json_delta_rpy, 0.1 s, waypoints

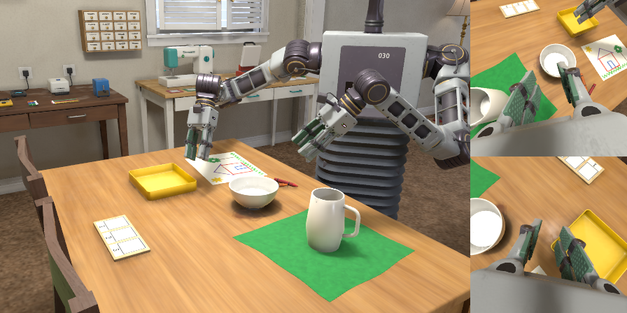R 462 -517 135, 53 -1 -84, -24 -96 -14, 36. L 529 -179 213, 6 -67 -74, -84 -43 32, 42. Camera 1625 -110 571, -91 -22 -34, -24 97 1

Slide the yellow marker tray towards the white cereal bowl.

{"right": {"position": {"x": -41.6, "y": -82.5, "z": -10.0}, "rotation": {"roll": -3.4, "pitch": 4.0, "yaw": -15.6}}, "left": {"position": {"x": 9.6, "y": -39.0, "z": -30.0}, "rotation": {"roll": 0.5, "pitch": -0.3, "yaw": 2.5}}}
